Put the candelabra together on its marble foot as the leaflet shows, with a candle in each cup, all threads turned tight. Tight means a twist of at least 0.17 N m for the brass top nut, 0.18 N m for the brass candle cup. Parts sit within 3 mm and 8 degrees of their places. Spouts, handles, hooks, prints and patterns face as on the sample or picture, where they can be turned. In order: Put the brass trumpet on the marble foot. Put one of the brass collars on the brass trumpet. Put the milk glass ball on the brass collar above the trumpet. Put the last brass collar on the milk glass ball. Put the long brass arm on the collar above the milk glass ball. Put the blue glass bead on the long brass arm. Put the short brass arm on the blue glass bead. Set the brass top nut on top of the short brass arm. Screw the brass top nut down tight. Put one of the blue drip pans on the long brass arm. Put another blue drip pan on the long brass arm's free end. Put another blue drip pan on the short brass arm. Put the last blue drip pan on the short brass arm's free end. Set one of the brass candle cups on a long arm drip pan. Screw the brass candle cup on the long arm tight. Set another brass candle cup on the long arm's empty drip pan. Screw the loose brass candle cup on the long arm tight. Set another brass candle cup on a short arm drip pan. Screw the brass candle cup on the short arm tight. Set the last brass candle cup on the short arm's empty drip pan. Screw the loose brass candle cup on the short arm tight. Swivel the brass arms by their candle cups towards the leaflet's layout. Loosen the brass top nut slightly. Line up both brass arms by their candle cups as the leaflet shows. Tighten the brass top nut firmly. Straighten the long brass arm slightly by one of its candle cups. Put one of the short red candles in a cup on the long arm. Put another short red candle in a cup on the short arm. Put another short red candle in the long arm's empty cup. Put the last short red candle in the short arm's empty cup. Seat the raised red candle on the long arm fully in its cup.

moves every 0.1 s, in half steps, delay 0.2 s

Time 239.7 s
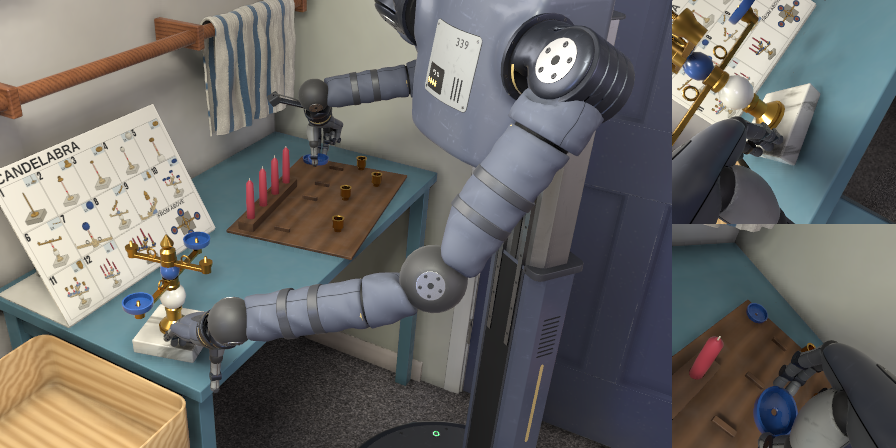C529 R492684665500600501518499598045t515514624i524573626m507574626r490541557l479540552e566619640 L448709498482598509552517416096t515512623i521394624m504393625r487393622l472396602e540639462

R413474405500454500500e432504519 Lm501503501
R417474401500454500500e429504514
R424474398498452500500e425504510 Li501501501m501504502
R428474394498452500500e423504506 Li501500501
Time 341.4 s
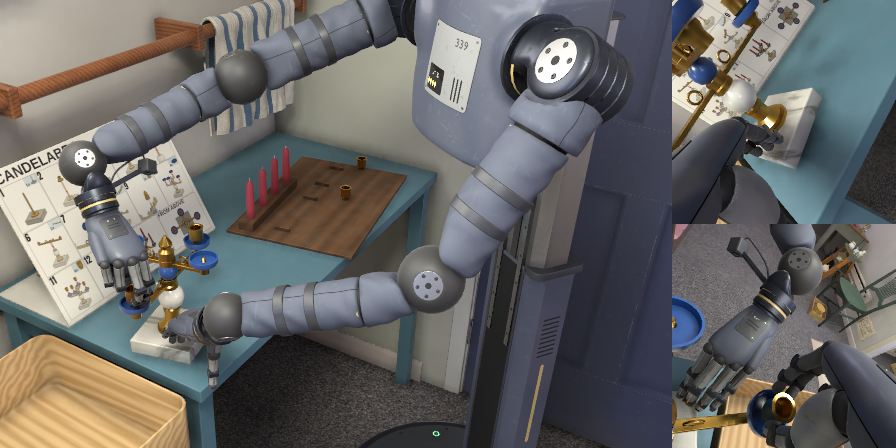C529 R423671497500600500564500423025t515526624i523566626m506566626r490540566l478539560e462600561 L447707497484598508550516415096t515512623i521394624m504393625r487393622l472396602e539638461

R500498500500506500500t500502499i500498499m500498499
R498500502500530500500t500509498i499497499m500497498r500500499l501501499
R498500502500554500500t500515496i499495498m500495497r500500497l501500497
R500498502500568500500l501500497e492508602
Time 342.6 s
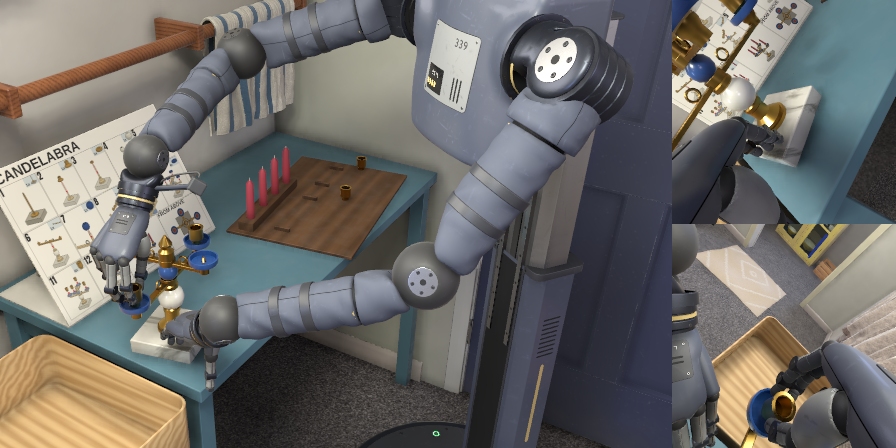C529 R423671497500600501464501407019t515529624i524563625m505562625r490540559l479540553e459598589 L447708497484598509549516414096t515512623i521394624m504393625r487393622l472396602e537637462

R500498498500566500500
R500498498500578500500r499501499
R500498500500596500500
R500500498500608500500e515536431
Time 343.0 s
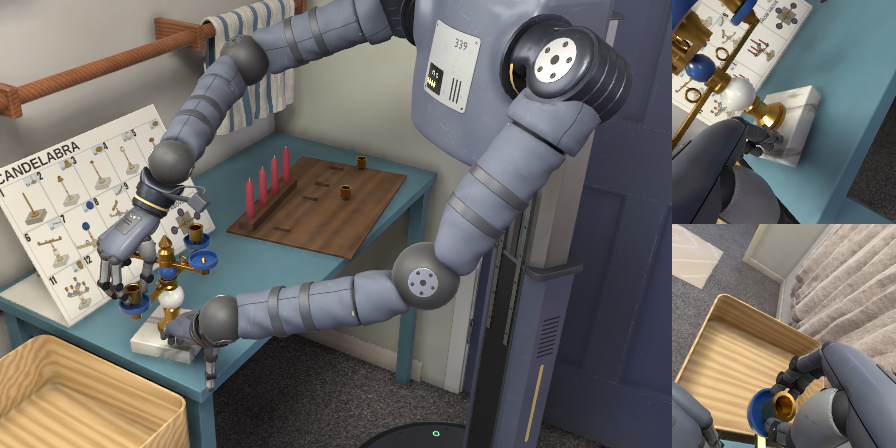C529 R423671497500600501429501429019t515529624i524563625m505563625r490541557l479541551e460602589 L447708497484598509549516414096t515512623i521394624m504393625r487393622l472396602e537637462

R500500498500614500500r500502499l500501500
R500498498502616500500
R500498498502616500500e527512386
R500498498502610500500
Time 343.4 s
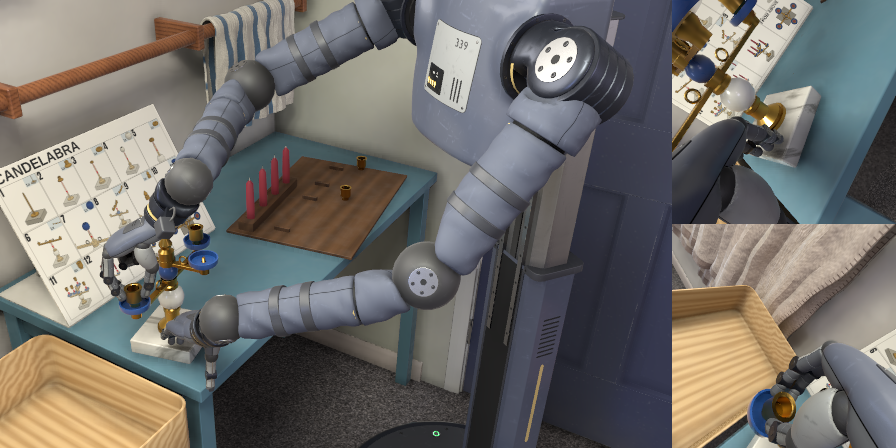C529 R422671497500600499401500510019t514528624i524563625m505562625r490542556l478541551e464610576 L447708497484598509549516414096t515512623i521394624m504393625r487393622l472396602e537637462

R500498498502602498500
R502498498502594498500t505515496i499493498e535474392
R502500498502578498500e528454404
R502500498500562498500
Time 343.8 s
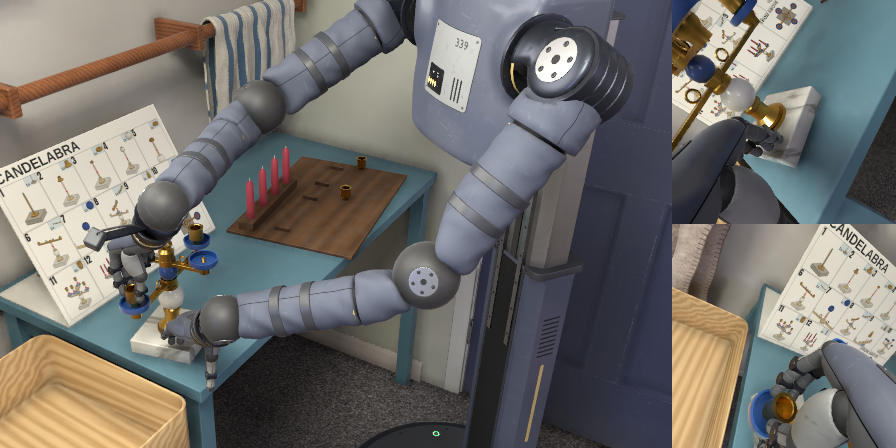C529 R422671497500600499438501579019t513528624i524562625m505563625r490543556l478542551e470611552 L447708497484598509549516414096t515512623i521394624m504393625r487393622l472396602e537637462

R502498498500538500500
R502498498500516498500
R500498498500504498500
hold
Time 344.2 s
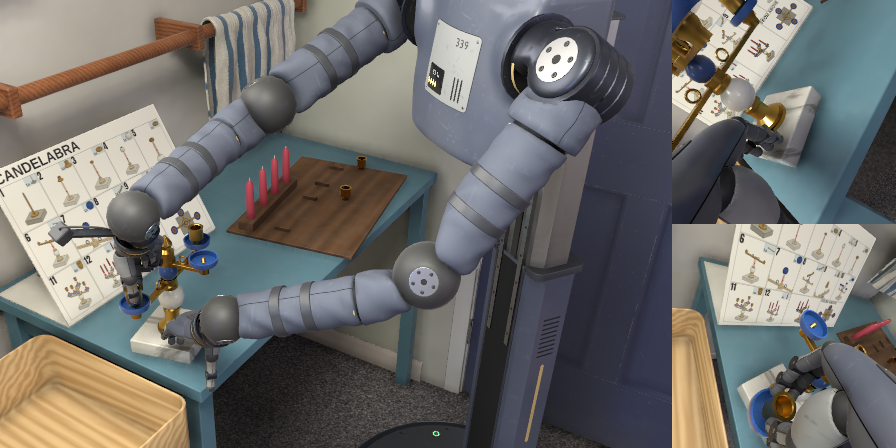C529 R423671497499600500472500596019t515529624i524563625m505563625r490543556l478542551e476604535 L447708497484598509549516414096t515512623i521394624m504393625r487393622l472396602e537637462

Rt503511497i499493498m501494498
Rt501504499i499497499m500498499e496494504
R500498498500494498500t500499500i500501500m500501500
R500498498500474498500t500498500i500502500m499502500
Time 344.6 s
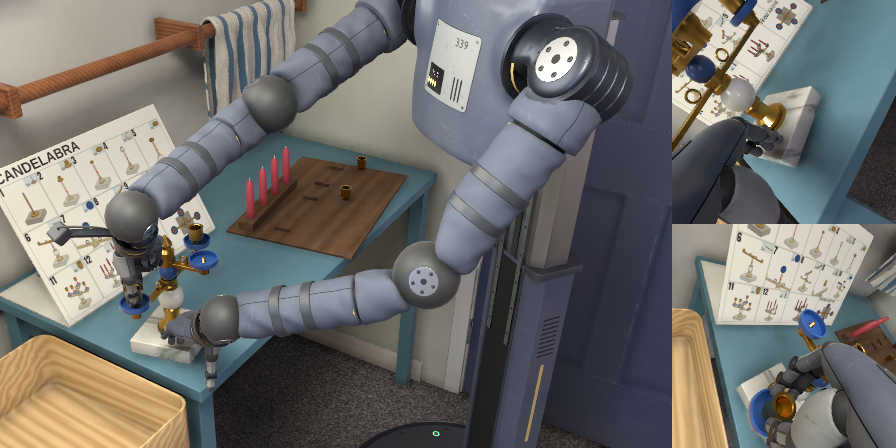C529 R423671497499600500473500596019t515529624i524563625m506563625r490543556l478542551e477603534 L447708497484598509549516414096t515512623i521394624m504393625r487393622l472396602e537637462

R500500500500450498500t500497500i500503500m500503500e464518571
R502500502498428498500t500496500i500504500m500503499
R502500502500410498500i500505500m501505499r500499502l500500502
R504502500500398498500r500498506l500499503e462500605
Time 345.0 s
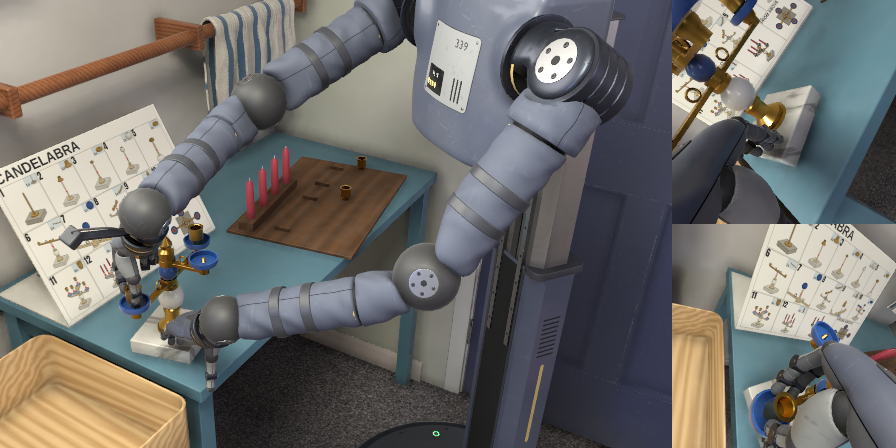C529 R422671496499600500448500586025t514526624i524566626m505567626r490543556l478542551e472605543 L447708497484598509549516414096t515512623i521394624m504393625r487393622l472396602e537637462

R504502498500390498500t501499500m501502500r500499504l501497504
R502500498500388500500r500497504l501498505e470478606
R502498500498388500500r500498504l500500503
R502498500498386498500l500500503
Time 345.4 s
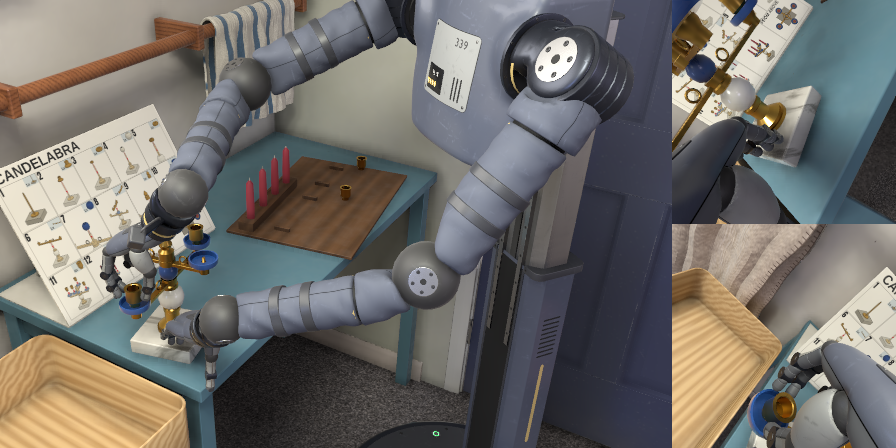C529 R422671497500600501403500523032t515524624i524570626m506571625r490541561l478540555e463605565 L447708497484598509549516414096t515512623i521394624m504393625r487393622l472396602e537637462

R502500500500386498500e486464575
R500498498498400500500r500501502
R498496496498422500500l501500501
R498498496498436498500
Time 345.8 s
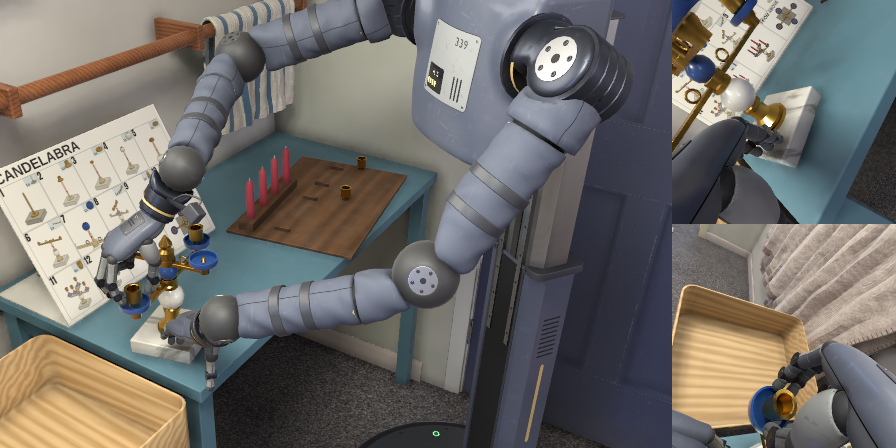C529 R423672497500600502418501442032t515524624i524570626m506571625r490539564l478539558e459599585 L447708497484598509549516414096t515512623i521394624m504393625r487393622l472396602e537637462

R498498498498442498500
R496498500498446500500
R496498500500448500500
R500498500500448500500
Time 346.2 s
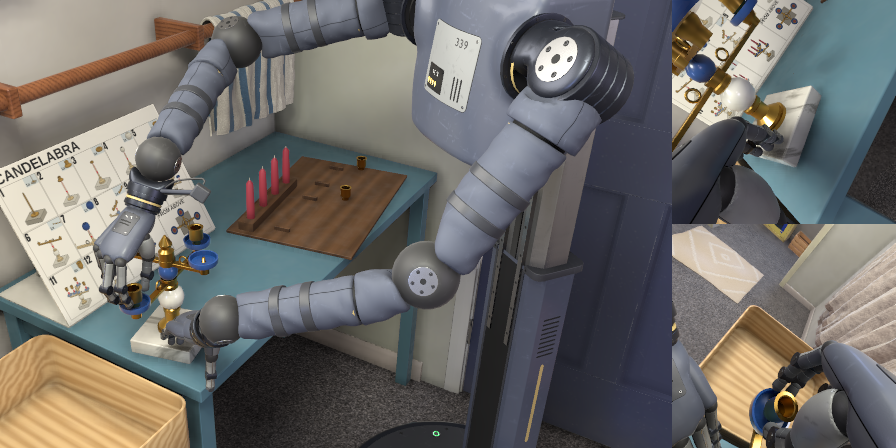C529 R423672497501600501455501411032t515524624i524570626m506571625r490540566l479539559e457593588 L447708497484598509549516414096t515512623i521394624m504393625r487393622l472396602e537637462

R500498498498448500500
R500500498500444500500e514544479
R502500498500430500500e518552455
R502502500500420500500
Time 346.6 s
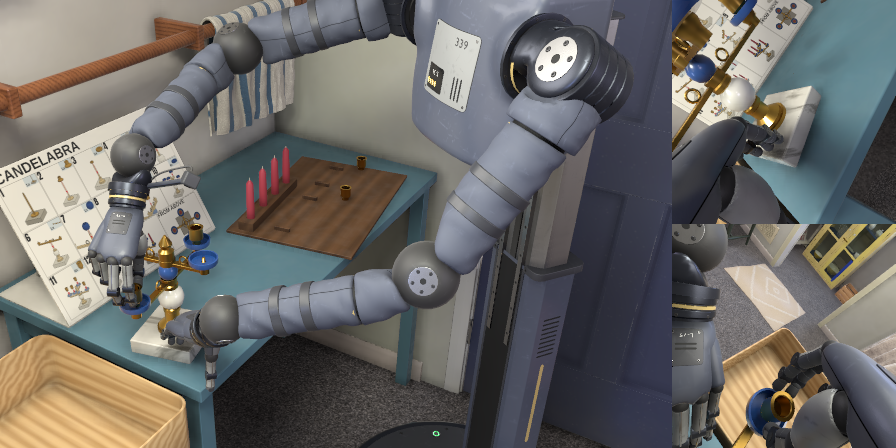C529 R422671497500600501493501400032t515524624i524570626m506571625r490540566l479539559e458595586 L447708497484598509549516414096t515512623i521394624m504393625r487393622l472396602e537637462

R500502500500420502500
R500500500500426502500
R502498500500446500500
R502498500500474500500
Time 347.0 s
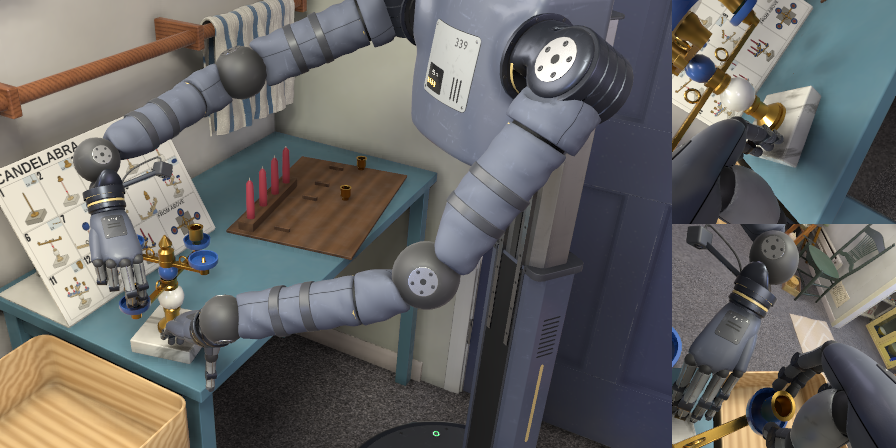C529 R422672497500600500549500413032t515524624i524570626m506571625r490540566l479539559e461602572 L447708497484598509549516414096t515512623i521394624m504393625r487393622l472396602e537637462

hold
hold
hold
hold
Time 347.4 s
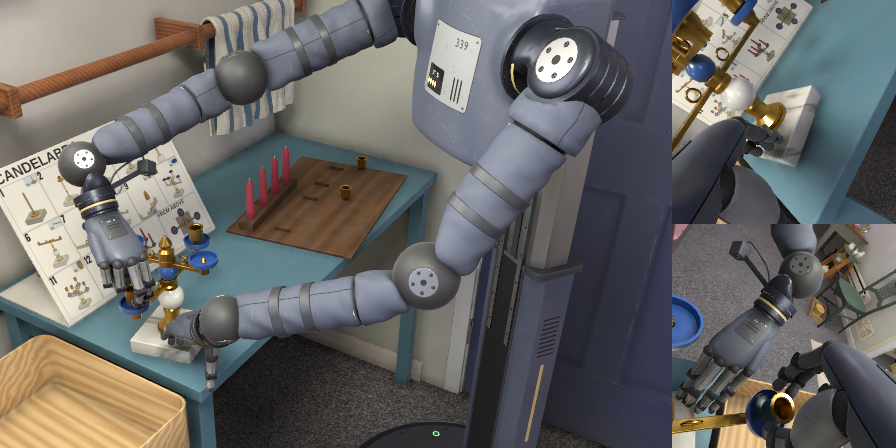C529 R423671497500600500564500423032t515523624i524570626m506571625r490540566l479539559e462600560 L447708497484598509549516414096t515512623i521394624m504393625r487393622l472396602e537637462

R498498500502498500500t500502501i499496500m500497501
Rt500504501i499494500m500496501
R500498500500498500500t500504500i500494500m500495500
R500500500500498500500t500506500i500494500m500494500
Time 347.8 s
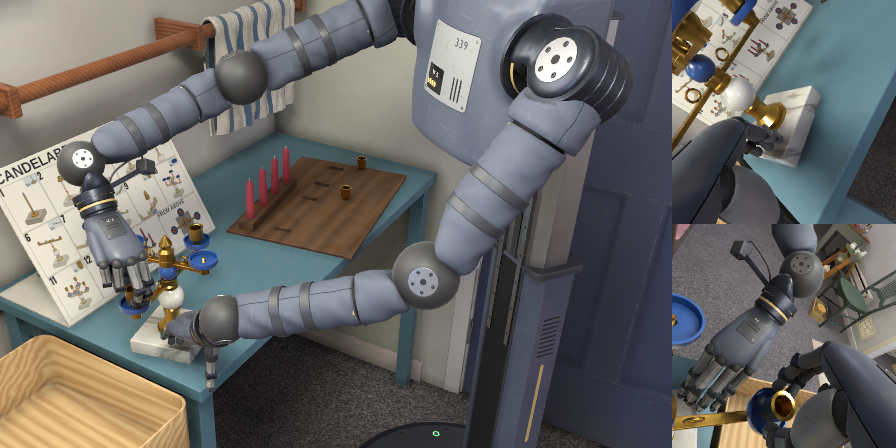C529 R422671497500600501564500423030t515524624i524568626m506569626r490540566l479539559e462600559 L447708497484598509549516414096t515512623i521394624m504393625r487393622l472396602e537637462

Rt500506500i500494500m500494500
R500500500500506500500t500500499i500499500m500494500
R498500500500528500500t500506498i499496498m500498498
R498502502500550500500t501512496i499494497m500496497r500500497l500500498
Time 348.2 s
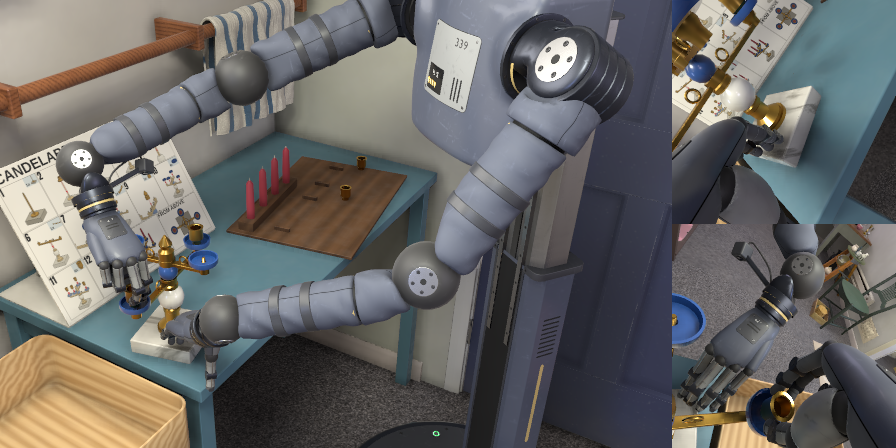C529 R422671497500600501565500424022t515527625i524564626m506564626r490540566l479539559e463600558 L447708497484598509549516414096t515512623i521394624m504393625r487393622l472396602e537637462

R500500504500566500500t501514497i499494498
R500498502500576502500i499493498m500495498r500500497l501500497e492500600
R500498500498580500500t501513497i498492498m500494498r500500497
R500498500498572500500t502514496i498491497m499493497r500500497l501500498
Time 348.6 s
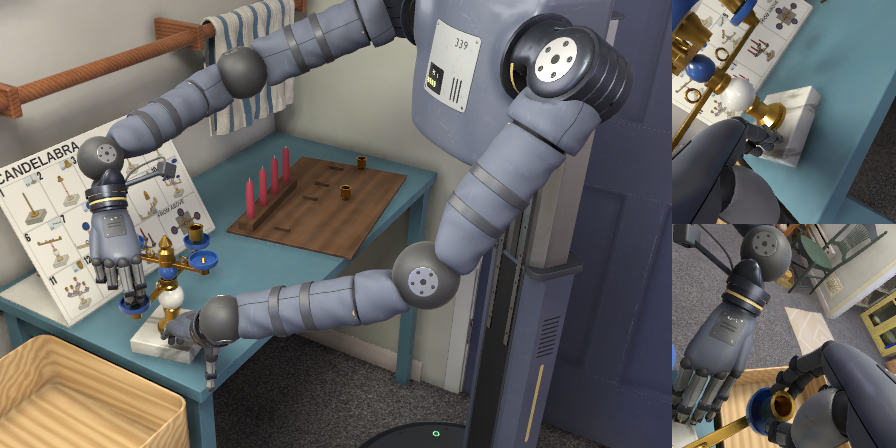C529 R422671497500600501529501404020t515529624i524564625m506564625r490540563l479539557e461603574 L447708497484598509549516414096t515512623i521394624m504393625r487393622l472396602e537637462

R500500500500564500500r500500497l500500498
R500500500500562500500r500500497l500500498
R500498500500562500500i499492498m500494498l500500498
R500500500500562500500
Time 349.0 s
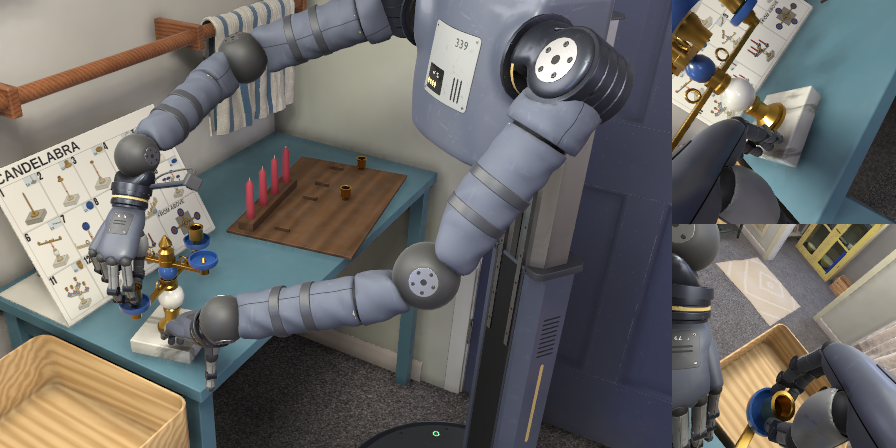C529 R422671497500600501482501402019t515529624i524563625m506563625r490540560l479540555e459600588 L447708497484598509549516414096t515512623i521394624m504393625r487393622l472396602e537637462

R500500498500562500500r500501498l500501498
R500498498500564500500t502512497m500495498
R500500498500576500500t502511497i498493498
R500500498500594500500t502513497i498492498r499501499l500501499
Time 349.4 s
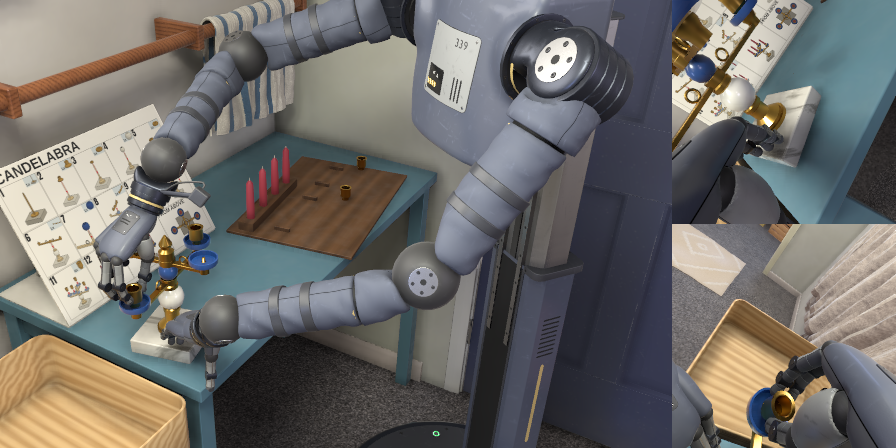C529 R422671497501600501435501424019t514529624i524563625m506563625r491540558l479540552e460600590 L447708497484598509549516414096t515512623i521394624m504393625r487393622l472396602e537637462

R500500498500608500500t503514496m500494498
R500500498500614500500r499502499e519534413
R500500498502614500500t503515496
R498500498502614500500
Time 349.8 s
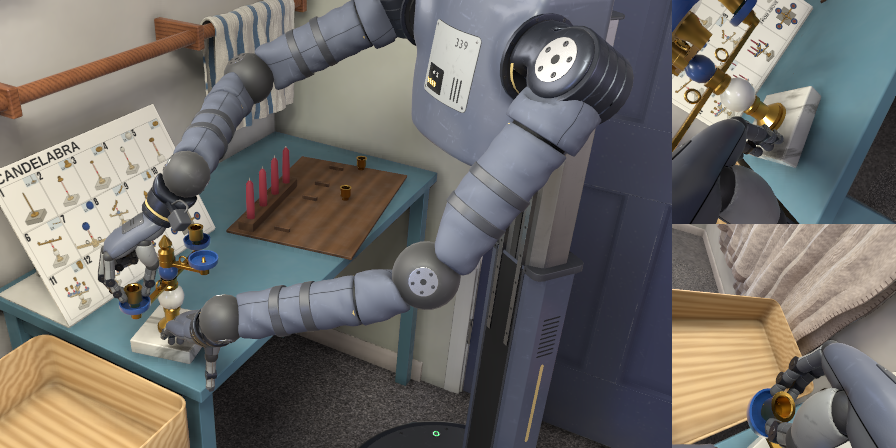C529 R422671497501600499401501486020t514528624i524563626m506563625r490541556l478541551e463608582 L447708497484598509549516414096t515512623i521394624m504393625r487393622l472396602e537637462

R500498498502612500500e529502384
R500498498502606500500
R500500498502598498500
R500500498502582498500t506515496r500501500e530456398
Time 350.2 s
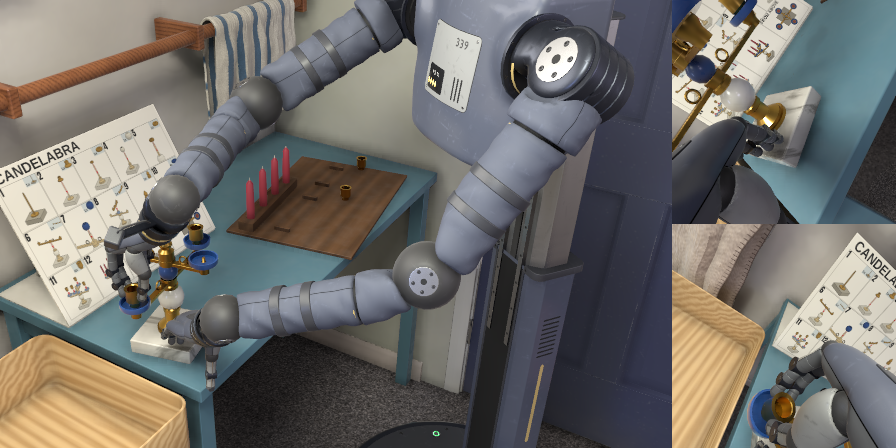C529 R422671497500600499424501565019t513528624i524562626m506563625r490542556l478541551e468612559 L447708497484598509549516414096t515512623i521394624m504393625r487393622l472396602e537637462

R502500498502564498500
R500498498500538500500
Re503482482
hold
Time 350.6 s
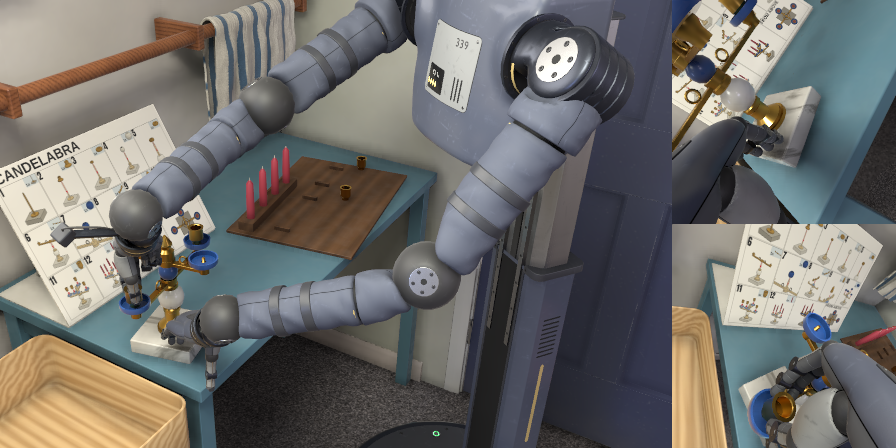C529 R422671497500600500470500595019t514529624i524563626m506563625r490543556l478541551e475605537 L447708497484598509549516414096t515512623i521394624m504393625r487393622l472396602e537637462

hold
hold
Rt504511497i499494498m500495498
R498500500500494498500t501504499i500498499m500498499
R498500500500470498500t500499500i500501500m500501500
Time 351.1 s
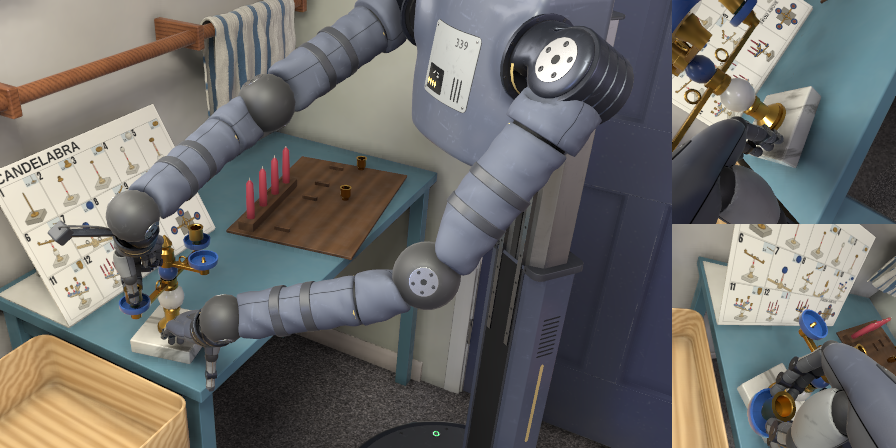C529 R422671497499600500472500596019t514529624i524563626m506564625r490543556l478541551e475603535 L447708497484598509549516414096t515512623i521394624m504393625r487393622l472396602e537637462

R498498500500444498500t500498500i500502500m500502500e462518575
R498500500498422498500t500497500i500503500m500503500
R502502500500406498500t500496500i500504500m500503500
R504502502500396498500t501495500i500506500m500504500r500498503l500500503e461498609
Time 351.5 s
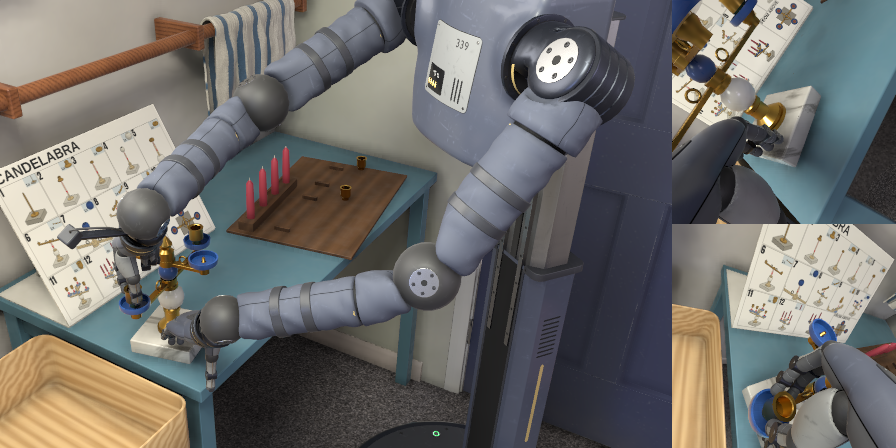C529 R422671497499600500452500588023t513527624i524564626m506566626r490543556l478541551e471605544 L447708497484598509549516414096t515512623i521394624m504393625r487393622l472396602e537637462

R504500502500390498500i500504500r500499503l500499503
R502500502500386500500t501499500m501502500r500498507l501498506e470478606
R502500500500386500500t501501500r500500504
R502500500500388498500r500500504l500500503
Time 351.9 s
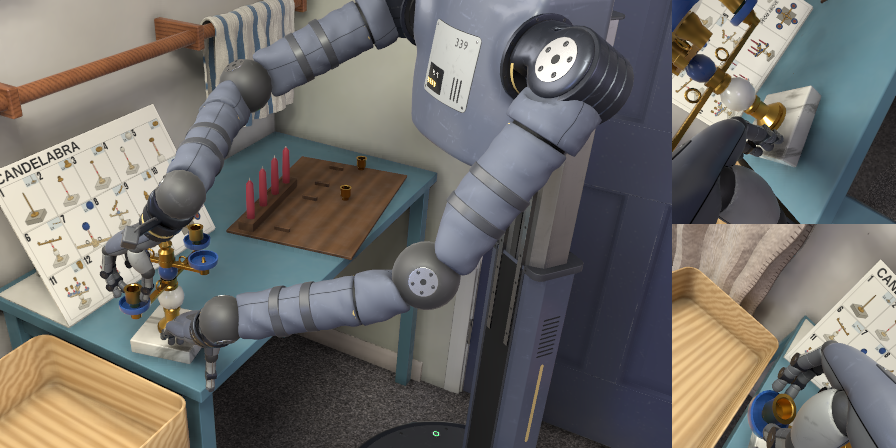C529 R422671497500600500404500529033t514522624i524570626m506570626r490542558l478541553e463605567 L447708497484598509549516414096t515512623i521394624m504393625r487393622l472396602e537637462

R502500500500390498500r500500502l500500502e487462569
R500498500498406498500r500500502l500500502
R498498498498426498500
R498500498498440500500r500499501
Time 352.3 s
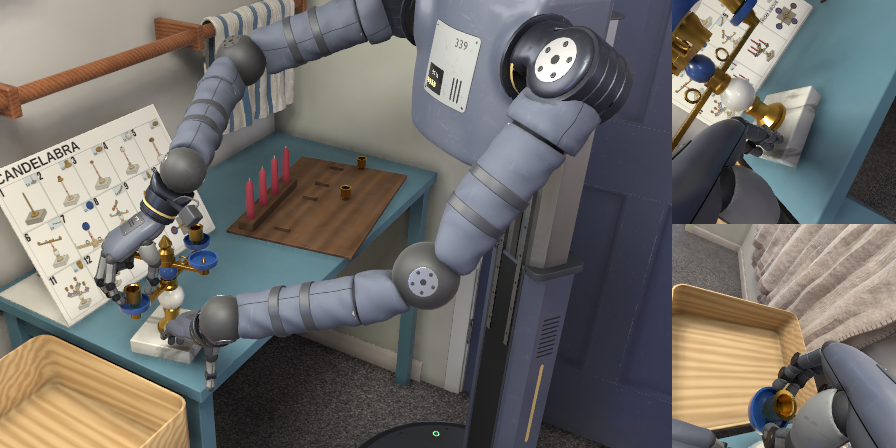C529 R423672497500600502415501447033t515523624i524571626m507571626r490541564l478540558e459599585 L447708497484598509549516414096t515512623i521394624m504393625r487393622l472396602e537637462

R496498500498444500500r500499501
R498498502498446500500
R498498500498446500500
R498500498500448500500
